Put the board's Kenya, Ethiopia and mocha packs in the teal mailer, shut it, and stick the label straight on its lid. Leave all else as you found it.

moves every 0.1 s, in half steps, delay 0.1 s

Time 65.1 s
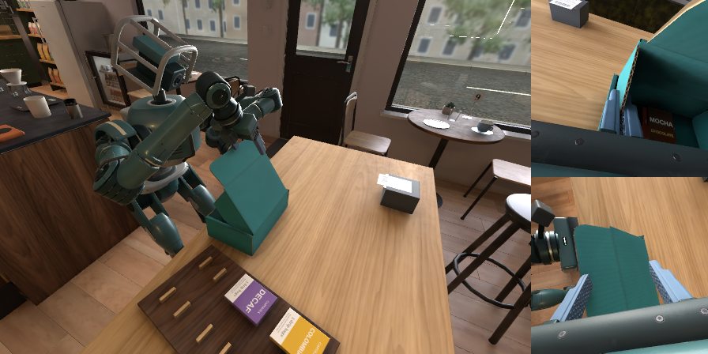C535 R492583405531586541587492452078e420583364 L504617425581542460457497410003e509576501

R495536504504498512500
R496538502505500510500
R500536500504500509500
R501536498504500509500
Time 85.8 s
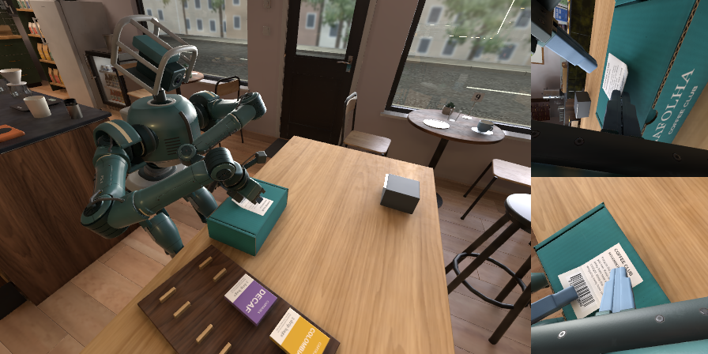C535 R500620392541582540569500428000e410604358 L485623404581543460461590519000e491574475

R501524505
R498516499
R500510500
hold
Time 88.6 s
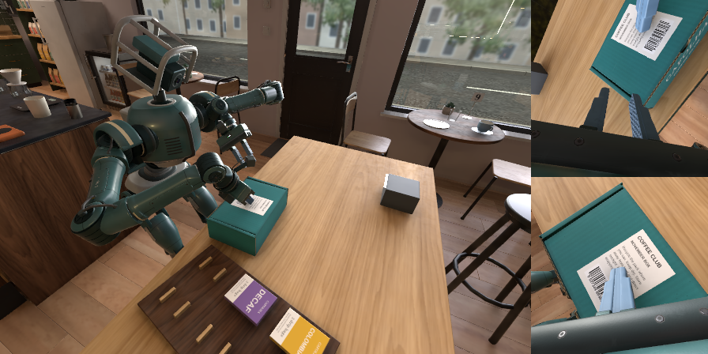C535 R493626399542582539569500427000e403608356 L492611433551574456419559504033e512573515

R496496502 L556482581489482522500
R491486504 L556482581489482522513e494522618
R479480511 L555482582489482522500
R466486517 L555480582487482522513
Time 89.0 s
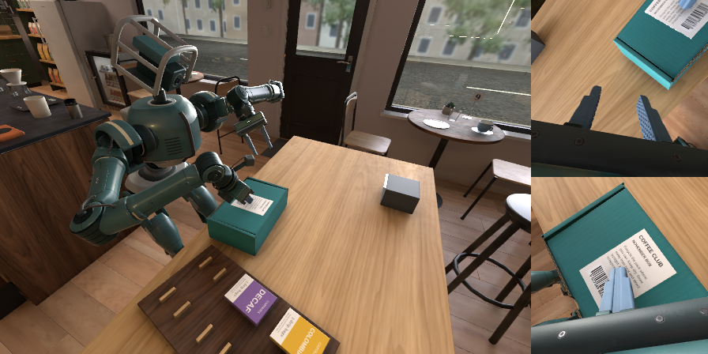C535 R492625399542582540569500427000e403608356 L504607451544578456411544489054e513579541

R465502516 L555482582488484523500
R471514513 L556480581489484522512
R483520509 L554480577490484520500
R492520505 L548484571491484518504
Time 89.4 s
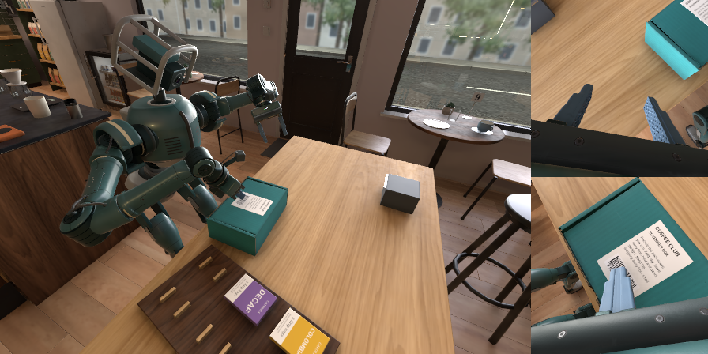C535 R485624403542582539569500427000e398608354 L516603469536581453407527474076e507585564

R496512502 L536488552492488514500
L523492532495494509500
L511498516
hold
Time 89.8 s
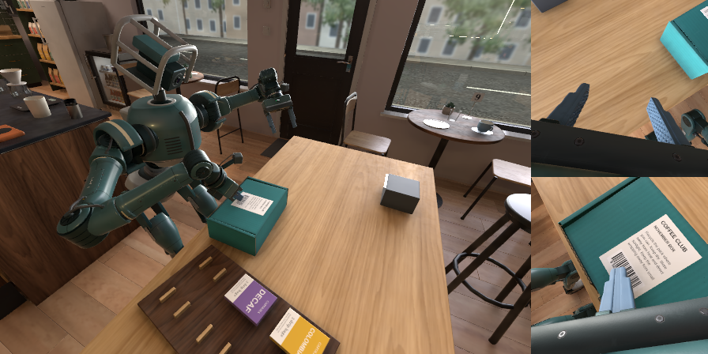C535 R484626403542582539569499427000e397609354 L524600480532581451408515465080e501589574

L500500500500498500500
hold
hold
R500492500
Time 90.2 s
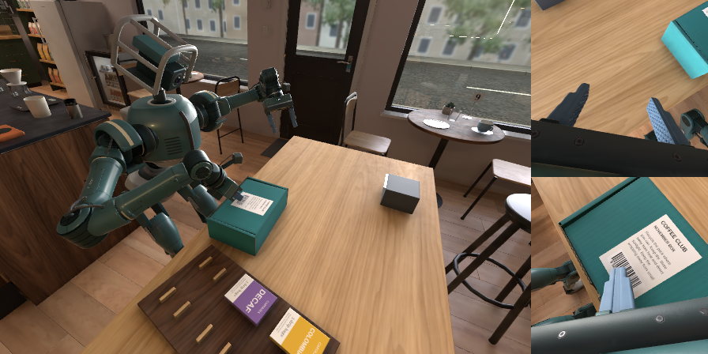C535 R484626403542582539569499427000e396609354 L524600481532581451408514464080e500589575

R497476498501500503510
R489454487500502500509
R480444471500508500523e481470493
R464450451500514500500e455472489
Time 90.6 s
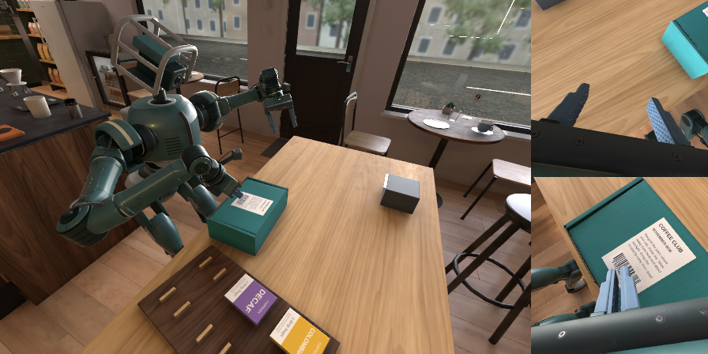C535 R483621402542582539568500427008e397606354 L524600481532581451408514464080e501589575

R451460433500518500529e430480488
R444464426501522498500
R443464424501522498528
R443464424500522500500
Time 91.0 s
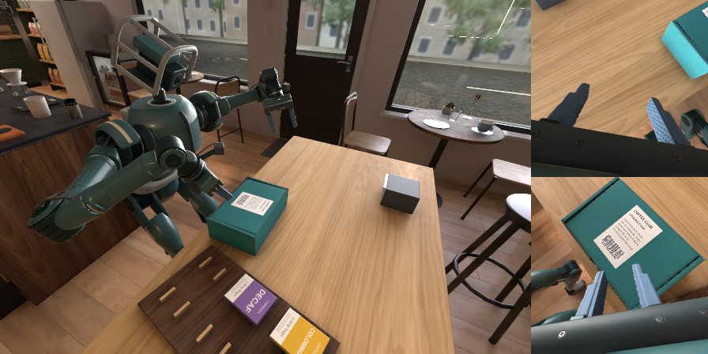C535 R473611389547581533558500418040e383601352 L524600481532581451408514464080e501589574

R445464425500522500525
R447466429500520500500
R451470433500518500513
R464478451500514500500
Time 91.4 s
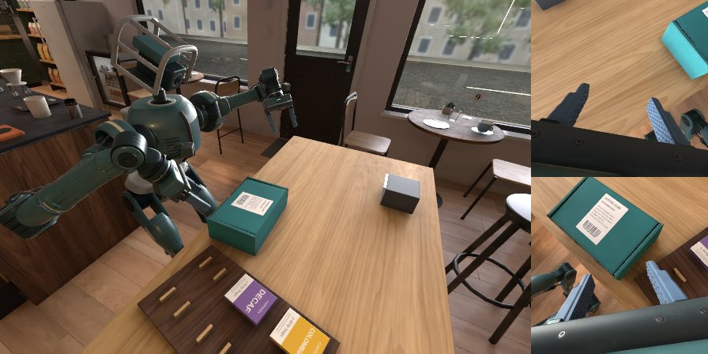C535 R461603373553581526544500410074e369599353 L524600481532581451408514464080e501589574

R478486470500508500500
R489494487500504500500
hold
hold
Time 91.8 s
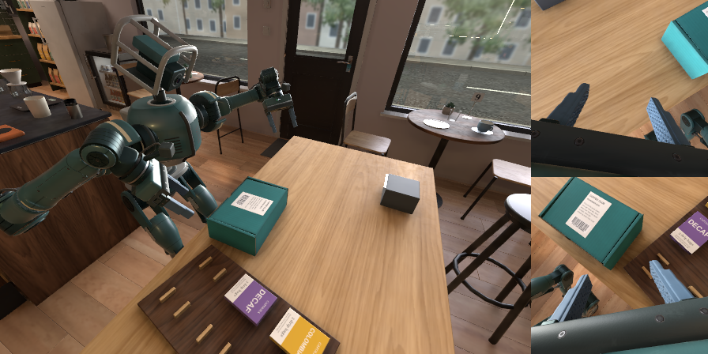C535 R455600365555581522537500407080e363598354 L524600481532581451408514464080e501589574

hold
hold
hold
hold
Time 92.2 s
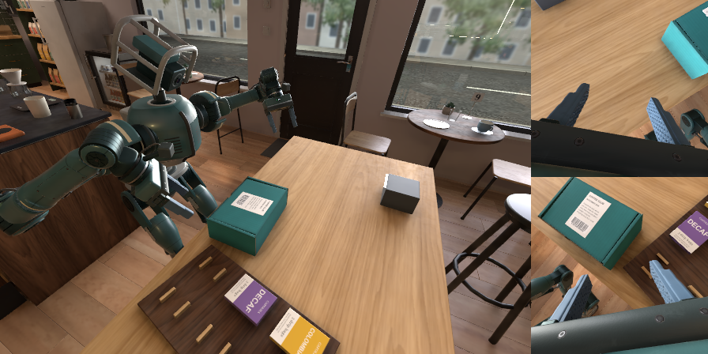C535 R455600365555581522537500407080e363598354 L524600481532581451408514464080e501589574

hold
hold
hold
hold
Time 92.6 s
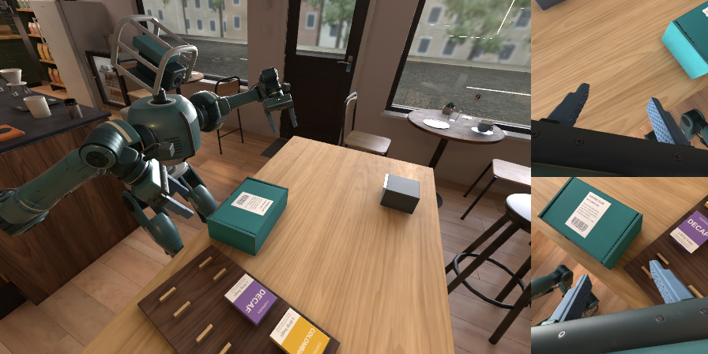C535 R455600365555581522537500407080e363598354 L524600481532581451408514464080e501589574

done
